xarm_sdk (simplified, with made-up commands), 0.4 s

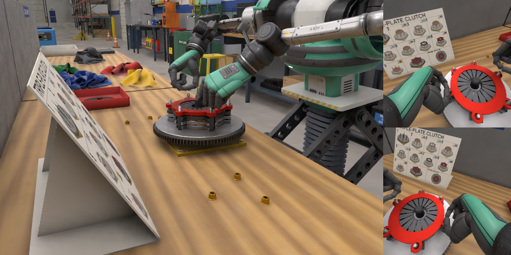R 453 -84 121, -1 44 -90, 100 1 -1, 0, tips 17 38 106, 20 50 107, 6 44 68, -10 41 61, -22 40 55. L 449 84 118, -1 -45 -89, -100 -1 1, 0, tips 18 -42 105, 20 -51 107, 7 -44 64, -10 -41 57, -22 -41 52. Base. Camera 796 820 342, -35 -88 -32, -93 37 -1
right.set_servo_cartesian([452.6, -84.3, 120.7, -179.5, -26.0, 90.3])
right.set_gripper_position(0)
right.move_thumb(17.4, 37.6, 105.9)
right.move_index(19.5, 50.4, 107.2)
right.move_middle(6.3, 43.5, 68.1)
right.move_ring(-9.6, 41.3, 60.7)
right.move_little(-21.5, 40.0, 55.2)
left.set_servo_cartesian([449.4, 84.2, 118.1, 179.1, -26.8, -89.2])
left.set_gripper_position(0)
left.move_thumb(17.6, -41.6, 104.9)
left.move_index(19.8, -51.3, 107.1)
left.move_middle(6.7, -43.6, 63.8)
left.move_ring(-9.8, -41.1, 56.8)
left.move_little(-21.6, -41.1, 52.1)
base.move(0.0, 0.0, 0.0)

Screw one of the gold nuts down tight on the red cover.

right.set_servo_cartesian([451.3, -89.1, 137.3, -179.6, -25.9, 90.4])
right.set_gripper_position(225)
right.move_thumb(16.4, 18.8, 107.0)
right.move_index(16.4, 75.0, 107.3)
right.move_middle(6.3, 43.5, 72.7)
right.move_ring(-10.2, 41.7, 64.2)
right.move_little(-20.8, 38.9, 59.5)
left.set_servo_cartesian([449.0, 89.8, 135.6, 179.2, -26.8, -89.3])
left.set_gripper_position(140)
left.move_thumb(16.9, -22.5, 106.8)
left.move_index(16.9, -70.7, 107.8)
left.move_middle(6.7, -43.5, 71.9)
left.move_ring(-9.7, -39.4, 63.4)
left.move_little(-21.4, -40.0, 57.1)
base.move(0.1, 0.0, 0.0)
